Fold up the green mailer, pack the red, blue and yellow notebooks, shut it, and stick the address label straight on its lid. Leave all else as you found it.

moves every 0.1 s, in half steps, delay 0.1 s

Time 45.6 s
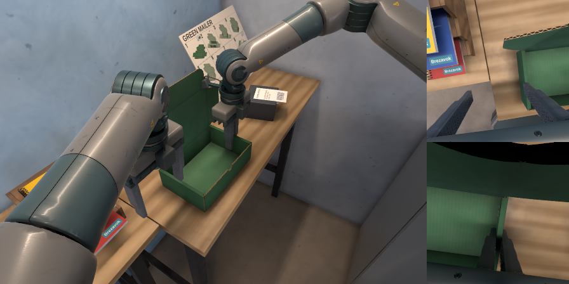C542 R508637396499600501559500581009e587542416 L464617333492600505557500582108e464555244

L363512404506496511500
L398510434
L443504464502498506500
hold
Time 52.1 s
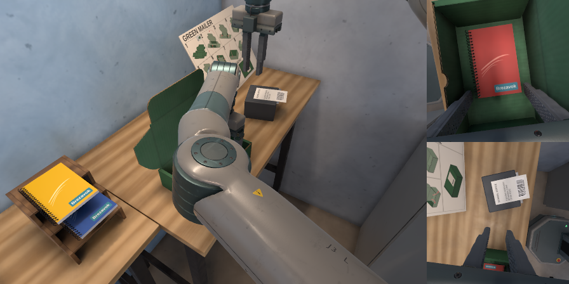C542 R526592431500600500581500441034e611524417 L497640382491599488419499558107e497567305

L498390490496502501500
L487362464496514501500
L472370432496530501503
L451398393498550501500
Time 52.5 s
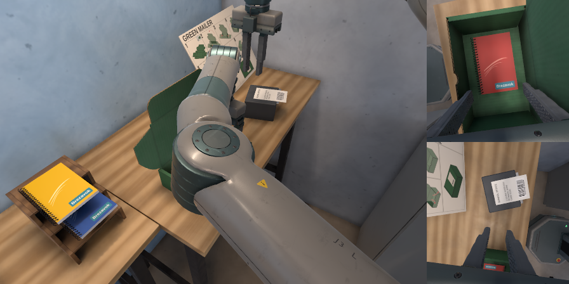C542 R526592431500600500581500441034e611525417 L496628381490599487420500560105e497559304

L436424366498562501500
L430440349500570500500
L426448344500574500504
L418454347498576501500
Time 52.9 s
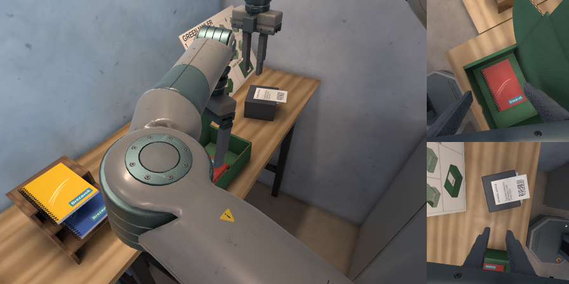C542 R526592431500600500581500441034e611525417 L486612360485599492446499584112e478548278

L409460355498578501505
L390472368497582499500e440502343
L372486384497586499506e451514348
L355496401497588499500
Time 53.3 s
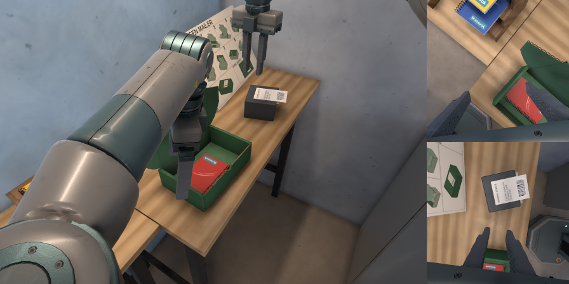C542 R526592431500600500581500441034e611525417 L473607340482598498482499598117e469547257

L346506415498588501505
L341510425498588501500
L348512431499584503500
L391508449501560502500
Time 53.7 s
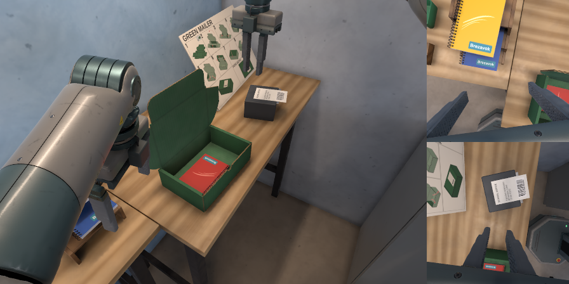C542 R526592431500600500581500441034e611525417 L446607324485599507536499593128e463553233

L441504469501534502500
hold
hold
hold
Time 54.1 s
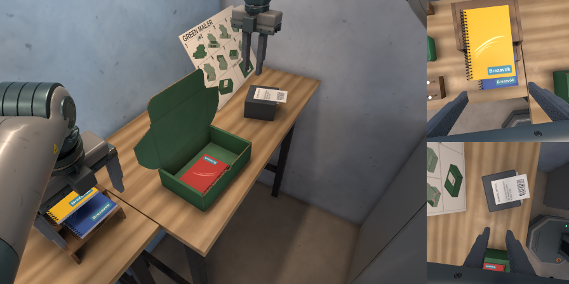C542 R526592431500600500581500441034e611525417 L435608319486599510555499584128e462555229

hold
L488538509500500500494
L479570517500502500486
L479574517
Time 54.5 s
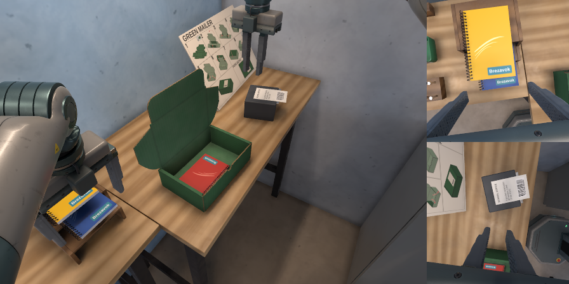C542 R526592431500600500581500441034e611525417 L435609319486598510555499584122e462555230

L487546511500500500479
L497516503501500502500
hold
hold
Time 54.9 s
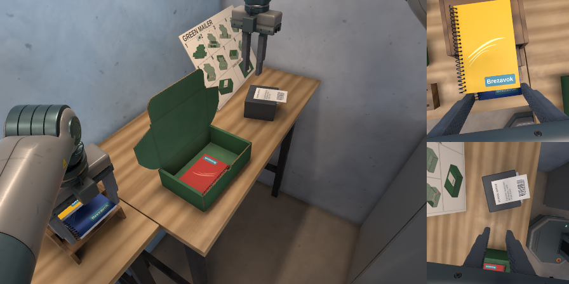C542 R526592431500600500581500441034e611525417 L432618321486598510555500583098e462560232

L503500497500500500494
L517492489
L538484475
L573480451
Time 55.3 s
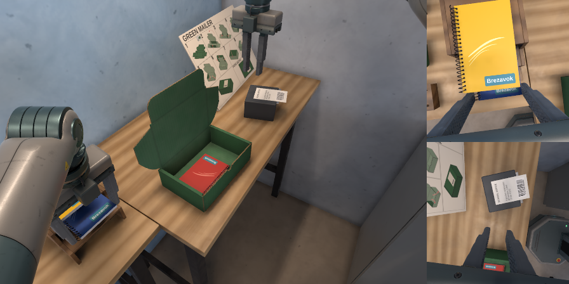C542 R526592431500600500581500441034e611525417 L433618321485598510555500583098e462560230

L608480429e501486425
L632486424499494498500e503484424
L639490437499484498500
L624494483499454496500
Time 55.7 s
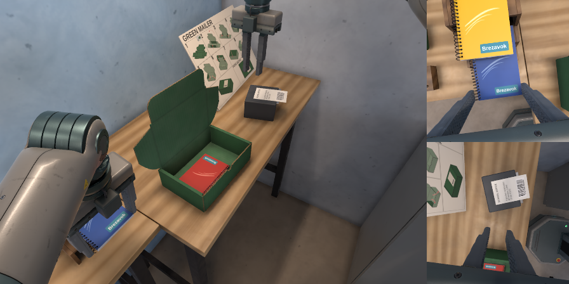C542 R526592431500600500581500441034e611525417 L446616312484598511555500584098e462558220

L606496531499424496500
L590498575499402498500
L581498595499392498500
L576498606500388500500e525474662
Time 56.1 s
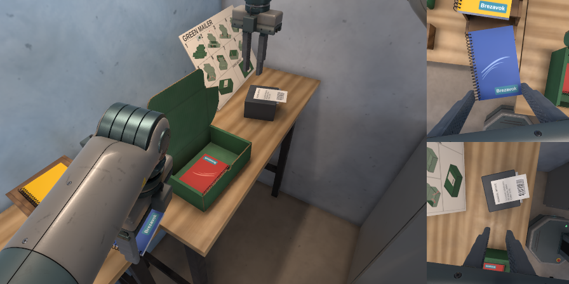C542 R526592431500600500581500441034e611525417 L465615314484599504523500597098e462554227

L575498608500390500500
L574500615501400502500
L573506626503416501500
L571510638503434501500
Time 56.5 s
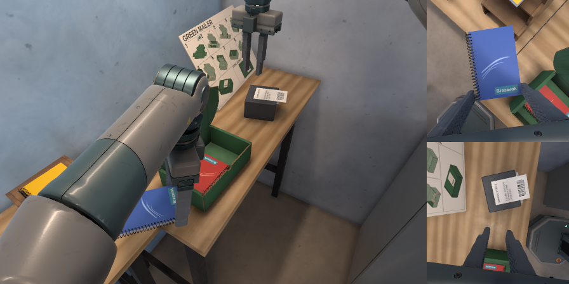C542 R526592431500600500581500441034e611525417 L476615331485599493463501593098e467550253

L569516647503448501500
L566518652503456501500
L565518655503460501500
L565518655503462501500
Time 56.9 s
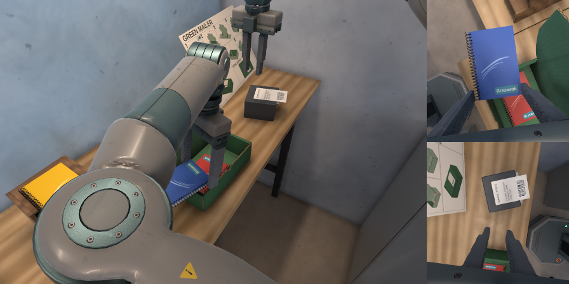C542 R526592431500600500581500441034e611525417 L487618355488599488434501575098e478552279

L562516646503466501500
L543512603503476503500
L523506555503486503500
hold
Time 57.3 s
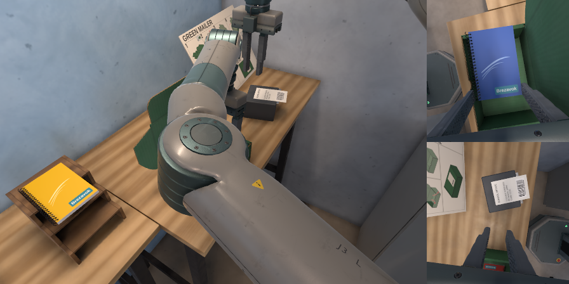C542 R526592431500600500581500441034e611525417 L498621379491599486420501560098e496556303

hold
L500498496500500500500
hold
hold
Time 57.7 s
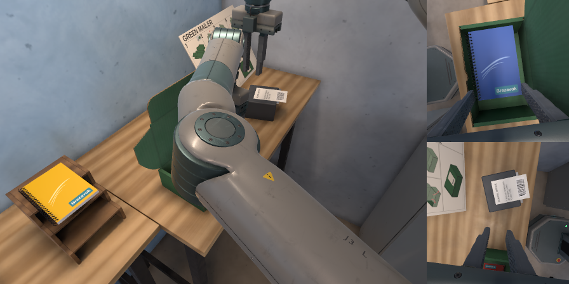C542 R526592431500600500581500441034e611525417 L498621381490599487419500558098e498556305

L496540501
L491580504
L490600502502500499500
L494586500504500499500
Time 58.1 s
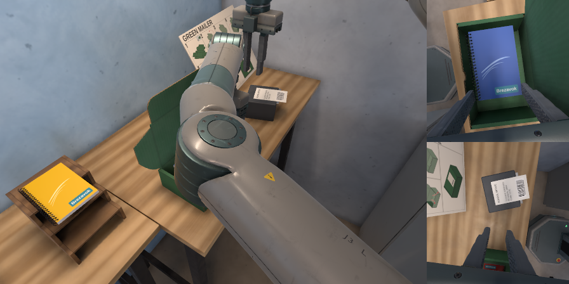C542 R526592431500600500581500441034e611525417 L498628382490599486419500559098e498562306

L499554498506500498500
L501526497504500499510
L503508497502500499507
hold
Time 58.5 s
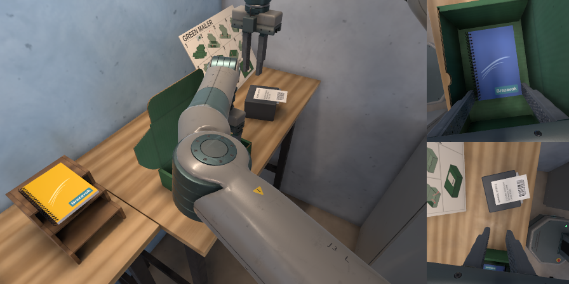C542 R526592431500600500581500441034e611525417 L497637382491599488419500559100e497566305

hold
L500490496
L500444496498500501500
L498396490496502501500
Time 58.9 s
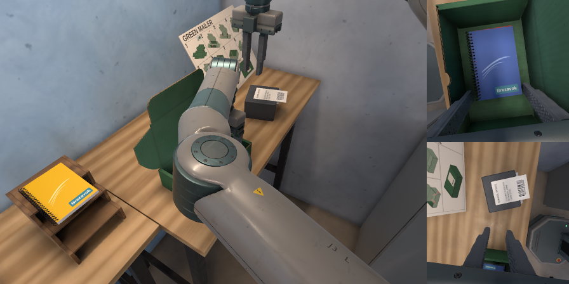C542 R526592431500600500581500441034e611525417 L497638382491599488419500559105e497566305

L487368466497514503500
L473372433497530503503
L454390400498546501500
L441408377500556500500
